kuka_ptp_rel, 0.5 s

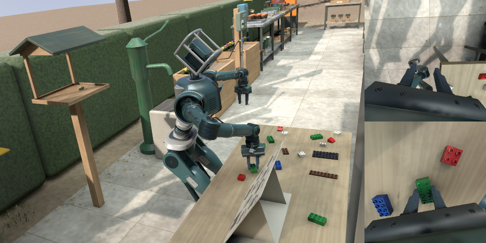R joints 97 62 -118 121 -99 70 -46, 368 -260 29, 0 0 -100, -96 -28 0, 31. L joints 114 114 -106 135 -92 101 -92, 233 426 133, -1 0 -100, 91 -42 -1, 45. Torso joints 299. Base. Camera 538 -1749 917, -31 87 -38, 95 29 -10

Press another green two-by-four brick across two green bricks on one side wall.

R: PTP_REL {A1 4.92, A2 -16.04, A3 3.36, A4 0.53, A5 7.38, A6 2.11, A7 -8.23}
R: GRIP(1.5)
L: PTP_REL {A1 0.30, A2 -0.25, A3 0.63, A4 -0.11, A5 0.65, A6 0.71, A7 0.15}
SET_torso({t1 -4.2})
